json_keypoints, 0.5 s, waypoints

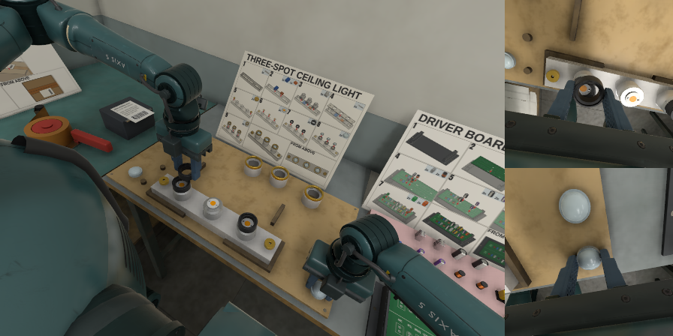R 337 -291 17, 0 0 -100, 0 -100 0, 34. L 372 88 109, 0 1 -100, 0 -100 -1, 42. Base. Camera 87 -194 512, 66 28 -70, 49 -86 13
{"right": {"points": [336.6, -291.0, 136.8, 337.0, -263.9, 16.8, 336.8, -317.8, 16.8]}, "left": {"points": [371.2, 86.9, 229.5, 371.7, 56.6, 109.3, 371.7, 118.6, 109.6]}, "base": [0.0, 0.0, 0.000]}

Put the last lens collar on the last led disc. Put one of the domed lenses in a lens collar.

{"right": {"points": [336.4, -291.2, 136.6, 336.7, -280.9, 16.6, 336.6, -301.1, 16.6]}, "left": {"points": [354.2, 0.2, 212.6, 354.7, -25.9, 92.6, 354.8, 26.1, 92.6]}, "base": [-0.2, 0.0, 0.000]}
